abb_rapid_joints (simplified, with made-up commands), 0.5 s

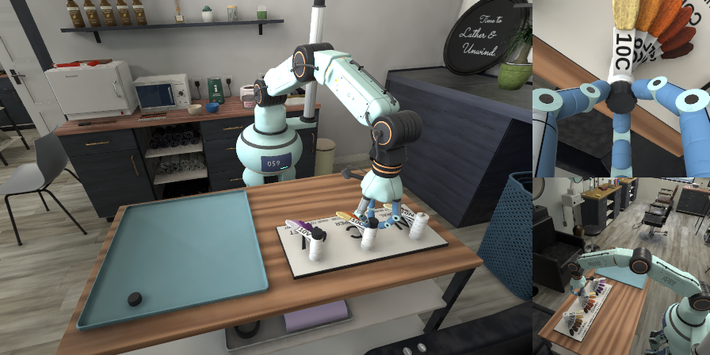R joints -10 54 52 -1 68 -89, 657 115 109, 1 0 -100, -16 99 0, 23, tips 0 -20 146, 17 9 146, -16 10 146. Torso joints 309. Base. Camera 1086 -251 567, -83 16 -53, 22 98 -3
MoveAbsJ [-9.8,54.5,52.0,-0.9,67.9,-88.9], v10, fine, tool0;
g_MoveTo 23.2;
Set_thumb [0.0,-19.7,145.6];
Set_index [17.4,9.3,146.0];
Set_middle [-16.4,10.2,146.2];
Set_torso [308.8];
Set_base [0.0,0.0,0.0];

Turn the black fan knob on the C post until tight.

MoveAbsJ [-9.8,54.5,51.9,-0.9,67.9,-24.6], v10, fine, tool0;
g_MoveTo 8.6;
Set_thumb [0.0,-10.4,141.7];
Set_index [2.1,2.6,139.0];
Set_middle [-2.6,1.6,139.0];
Set_base [0.0,-0.2,0.0];
